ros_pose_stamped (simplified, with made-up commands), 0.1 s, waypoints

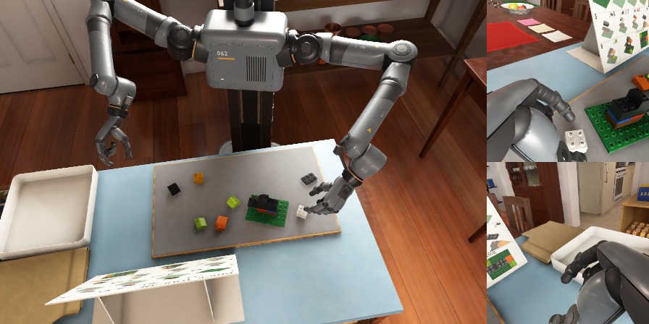R 500 -356 162, 53 42 -74, 63 -78 1, 27, tips 17 16 123, 26 76 124, 6 44 75, -13 40 67. L 545 264 78, -18 -60 -78, -98 17 10, 26, tips 17 -17 124, 26 -75 125, 6 -44 75, -13 -40 67. Base. Camera 1116 147 1029, -59 -10 -80, -12 99 -3
right_pose: {position: {x: 0.4996, y: -0.3564, z: 0.1618}, orientation: {x: -0.879, y: -0.313, z: -0.342, w: 0.117}}
right_gripper: {position: 0.0269}
right_thumb: {thumb_x: 0.0170, thumb_y: 0.0165, thumb_z: 0.1232}
right_index: {index_x: 0.0262, index_y: 0.0757, index_z: 0.1244}
right_middle: {middle_x: 0.0056, middle_y: 0.0440, middle_z: 0.0748}
right_ring: {ring_x: -0.0131, ring_y: 0.0404, ring_z: 0.0668}
left_pose: {position: {x: 0.5447, y: 0.2642, z: 0.0777}, orientation: {x: 0.622, y: -0.710, z: 0.175, w: 0.282}}
left_gripper: {position: 0.0262}
left_thumb: {thumb_x: 0.0170, thumb_y: -0.0169, thumb_z: 0.1239}
left_index: {index_x: 0.0261, index_y: -0.0753, index_z: 0.1252}
left_middle: {middle_x: 0.0056, middle_y: -0.0439, middle_z: 0.0751}
left_ring: {ring_x: -0.0131, ring_y: -0.0402, ring_z: 0.0672}
base: {forward: 0.0000, left: 0.0000, turn_left: 0.000}

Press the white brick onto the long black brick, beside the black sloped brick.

right_pose: {position: {x: 0.4998, y: -0.3612, z: 0.1617}, orientation: {x: -0.881, y: -0.309, z: -0.340, w: 0.116}}
right_gripper: {position: 0.0271}
right_thumb: {thumb_x: 0.0172, thumb_y: 0.0161, thumb_z: 0.1232}
right_index: {index_x: 0.0264, index_y: 0.0757, index_z: 0.1244}
right_middle: {middle_x: 0.0056, middle_y: 0.0440, middle_z: 0.0741}
right_ring: {ring_x: -0.0132, ring_y: 0.0402, ring_z: 0.0664}
left_pose: {position: {x: 0.5449, y: 0.2643, z: 0.0777}, orientation: {x: 0.623, y: -0.708, z: 0.176, w: 0.281}}
left_gripper: {position: 0.0251}
left_thumb: {thumb_x: 0.0171, thumb_y: -0.0171, thumb_z: 0.1239}
left_index: {index_x: 0.0264, index_y: -0.0756, index_z: 0.1253}
left_middle: {middle_x: 0.0056, middle_y: -0.0440, middle_z: 0.0745}
left_ring: {ring_x: -0.0131, ring_y: -0.0402, ring_z: 0.0675}
base: {forward: 0.0001, left: 0.0000, turn_left: 0.000}
